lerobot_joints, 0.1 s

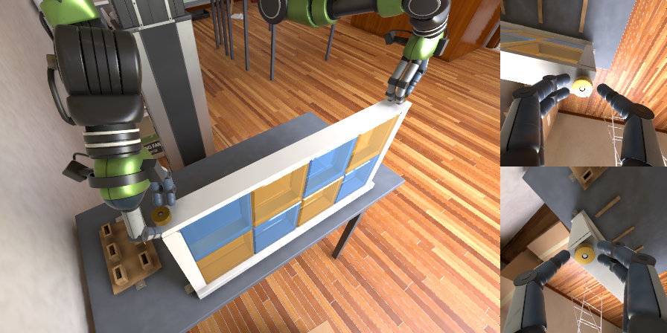R joints -1 16 97 -18 -81 -147, 604 -233 352, -3 8 -100, -83 55 7, 40, tips 0 -29 146, 12 28 146, -12 28 147. L joints 13 24 85 -36 -98 -104, 601 392 353, 7 -6 -100, -11 99 -7, 40, tips 0 29 145, 12 -28 147, -12 -28 146. Torso joints 835. Base. Camera 875 -213 706, -58 34 -74, 53 85 -3
{"right_j1.pos": -1.1, "right_j2.pos": 15.6, "right_j3.pos": 96.7, "right_j4.pos": -17.8, "right_j5.pos": -80.6, "right_j6.pos": -146.5, "right_grip.pos": 32, "right_thumb_x.pos": 0.0, "right_thumb_y.pos": -28.9, "right_thumb_z.pos": 145.6, "right_index_x.pos": 11.5, "right_index_y.pos": 27.8, "right_index_z.pos": 146.2, "right_middle_x.pos": -11.5, "right_middle_y.pos": 28.2, "right_middle_z.pos": 146.6, "left_j1.pos": 12.7, "left_j2.pos": 23.8, "left_j3.pos": 84.7, "left_j4.pos": -35.9, "left_j5.pos": -98.5, "left_j6.pos": -103.7, "left_grip.pos": 31, "left_thumb_x.pos": 0.0, "left_thumb_y.pos": 28.8, "left_thumb_z.pos": 145.1, "left_index_x.pos": 11.5, "left_index_y.pos": -27.8, "left_index_z.pos": 146.7, "left_middle_x.pos": -11.5, "left_middle_y.pos": -28.2, "left_middle_z.pos": 146.3, "t1.pos": 835.2, "forward.pos": 0.0, "left.pos": 0.0, "turn_left.pos": 0.0}

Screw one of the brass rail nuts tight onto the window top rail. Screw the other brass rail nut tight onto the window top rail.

{"right_j1.pos": -0.9, "right_j2.pos": 15.3, "right_j3.pos": 97.2, "right_j4.pos": -16.9, "right_j5.pos": -80.0, "right_j6.pos": -148.2, "right_grip.pos": 32, "right_thumb_x.pos": 0.0, "right_thumb_y.pos": -28.8, "right_thumb_z.pos": 145.7, "right_index_x.pos": 11.5, "right_index_y.pos": 27.9, "right_index_z.pos": 146.1, "right_middle_x.pos": -11.5, "right_middle_y.pos": 28.2, "right_middle_z.pos": 146.2, "left_j1.pos": 12.6, "left_j2.pos": 24.0, "left_j3.pos": 84.5, "left_j4.pos": -36.3, "left_j5.pos": -99.2, "left_j6.pos": -102.7, "left_grip.pos": 32, "left_thumb_x.pos": 0.0, "left_thumb_y.pos": 28.9, "left_thumb_z.pos": 145.0, "left_index_x.pos": 11.5, "left_index_y.pos": -28.3, "left_index_z.pos": 146.7, "left_middle_x.pos": -11.5, "left_middle_y.pos": -28.5, "left_middle_z.pos": 146.3, "t1.pos": 835.2, "forward.pos": 0.1, "left.pos": -0.1, "turn_left.pos": 0.0}
